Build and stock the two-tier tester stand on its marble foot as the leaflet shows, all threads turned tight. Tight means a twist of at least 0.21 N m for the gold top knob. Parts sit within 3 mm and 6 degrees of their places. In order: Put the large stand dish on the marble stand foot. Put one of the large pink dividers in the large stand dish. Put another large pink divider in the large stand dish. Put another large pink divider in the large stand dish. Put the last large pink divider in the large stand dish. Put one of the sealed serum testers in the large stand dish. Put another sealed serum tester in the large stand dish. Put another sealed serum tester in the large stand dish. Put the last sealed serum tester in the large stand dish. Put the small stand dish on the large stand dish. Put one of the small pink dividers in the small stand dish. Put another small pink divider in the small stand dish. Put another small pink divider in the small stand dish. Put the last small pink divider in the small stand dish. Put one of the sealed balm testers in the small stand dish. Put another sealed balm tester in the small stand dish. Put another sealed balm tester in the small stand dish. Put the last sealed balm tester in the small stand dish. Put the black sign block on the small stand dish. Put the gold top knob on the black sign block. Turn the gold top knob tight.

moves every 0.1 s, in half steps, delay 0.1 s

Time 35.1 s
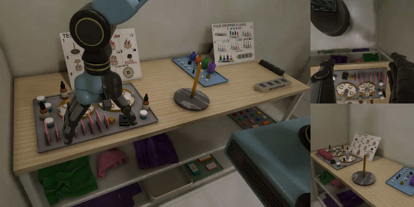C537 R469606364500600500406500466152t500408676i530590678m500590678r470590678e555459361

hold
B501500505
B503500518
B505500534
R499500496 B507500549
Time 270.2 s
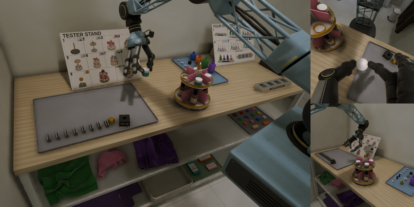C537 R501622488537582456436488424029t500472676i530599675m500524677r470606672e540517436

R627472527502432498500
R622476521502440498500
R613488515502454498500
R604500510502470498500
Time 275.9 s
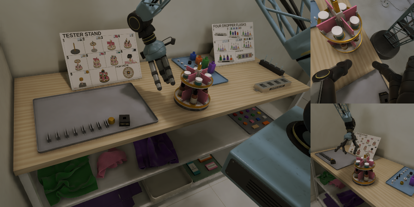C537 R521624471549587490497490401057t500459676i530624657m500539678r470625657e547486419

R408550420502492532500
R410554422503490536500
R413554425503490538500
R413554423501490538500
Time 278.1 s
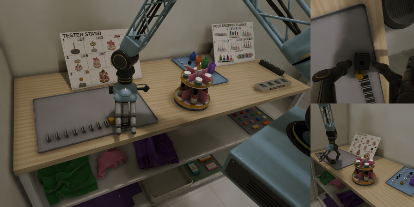C537 R479658437501600498516498401058t500458676i530624657m500539678r470625657e536491413

R500520500
hold
hold
R500500500
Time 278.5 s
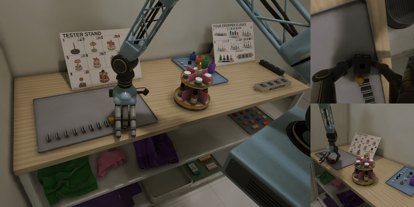C537 R479662437501600498516498401058t500458676i530624657m500539678r470625657e534494414

hold
Rt500502500m500498500
Rt500505500m500495500
Rt500508500m500491500
Rt500505500m500495500
Rt500505500m500495500
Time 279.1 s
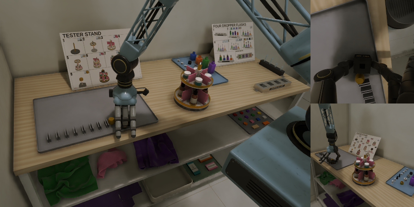C537 R478662437501600498516498401047t500463676i530624657m500533678r470625657e534494414

Rm500495499r500499501
Rt500510497i500497502m500483495r500494505
Rt500517495i500493506m500473491r500493506
Rt500519494i500493506m500471490r500492506
Rt500520494i500492506m500470489r500492506
Ri500492506r500492506
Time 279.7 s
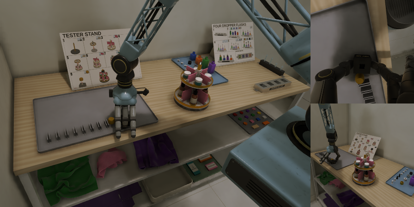C537 R478662437501600498516498401042t500466675i530619662m500531678r470618662e534494414

Ri500492506r500492505
Ri500492505r500492505
R502496500i500493505r500492505
R502482500r500492505
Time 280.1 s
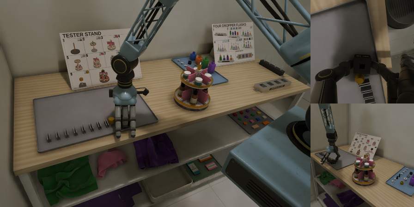C537 R478662437501600498516498401042t500466675i530610669m500531678r470608669e534494414

R500462500i500496502r500492505
R500430500i500501499r500493504
R502404502e541438472
R514384510500504500500i500498501
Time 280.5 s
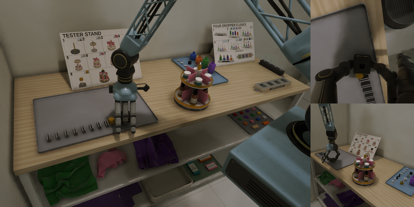C537 R479654437501600498516498401042t500466675i530604673m500531678r470599675e538489413

R529382520500510500500
R560404540500520500500
R587430557498528498500
R600448569498532498500i500498501r500499500
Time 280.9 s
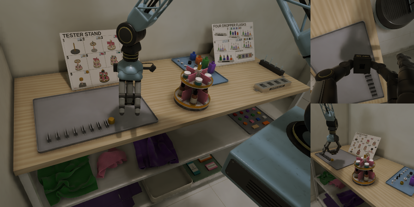C537 R485631441500600499509499400042t500466675i530603673m500531678r470597676e551474407

R605452572498534500500
R605454570500536500500e564464499
R604454568500536500500i500498501r500498500e560468496
R603454571498534498500e558472496
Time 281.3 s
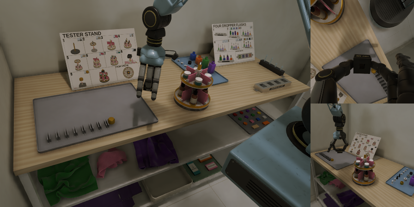C537 R506621455499600498484498401042t500466675i530601674m500531678r470596676e566465408

R605454570498534498500
R605454572500534500500
R604454568500534500500
R605454570500534498500
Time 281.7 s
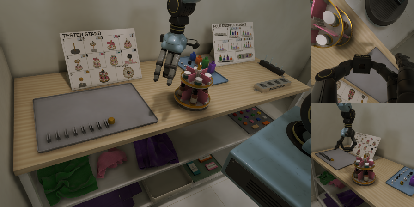C537 R528611469499600498460497408042t500466675i530600675m500531678r470594676e579460407

R603456571500534498500
R602456569500534500500
R600456567500534500500
R589466560500530500500
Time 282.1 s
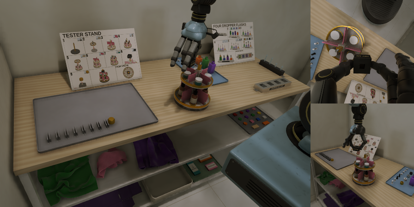C537 R550602484498600498439497421042t500466675i530600675m500531678r470594676e589457406

R571480549500524498500e515502506
R542502528500514498500e501506510
R516516510
R502516502
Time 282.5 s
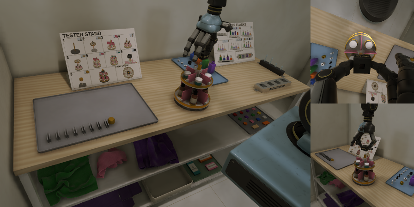C537 R565597494497600498426496433042t500466675i530600675m500531678r470594676e594457408

R500506500502500500500
hold
hold
hold
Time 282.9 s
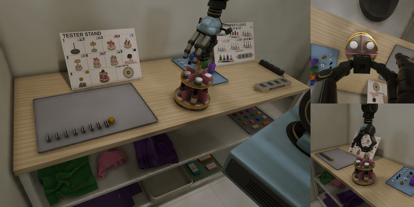C537 R566599494497600498426497433042t500466675i530600675m500531678r470594676e593457409

hold
hold
R500510500
R500520498502502498500
R500528498
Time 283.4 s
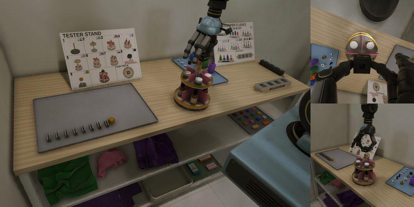C537 R566600494498600499426497433042t500466675i530600675m500531678r470594676e593458409

R498526498
R500524500
R500522502
R500522500500502500500
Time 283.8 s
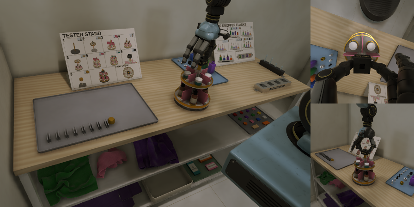C537 R566606494499600499425498434042t500466675i530600675m500531678r470594676e592459412

R500524500500504500500
R500524500500506500500
R500522500
R500518500
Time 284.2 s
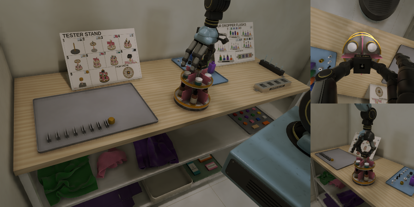C537 R566611494499600499423498436042t500466675i530600675m500531678r470594676e591462415

R500514500
R500508500
hold
hold
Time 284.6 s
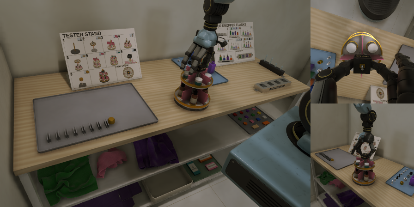C537 R565614494499600499423498436042t500466675i530600675m500531677r470594676e590463416

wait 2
Rt500510498m500485496
Rt500501500m500499500
Rt500499500m500501500
hold
Rt500499500
Rt500499500i500502499m500501500r500502499
Rt500495500i500505497m500505500r500506498
Rt500494500i500514491m500506500r500518491
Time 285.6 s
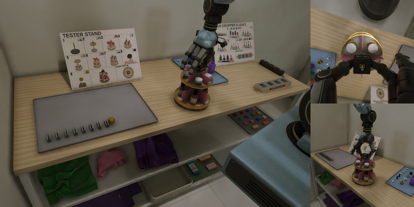C537 R565614494499600499423498436047t500463676i530600674m500534678r470595676e590463416

Ri500518488m500504500r500520489
Rt500498500i500515489r500518488
R500492500i500511491r500513490
R500478500i500507494r500509492
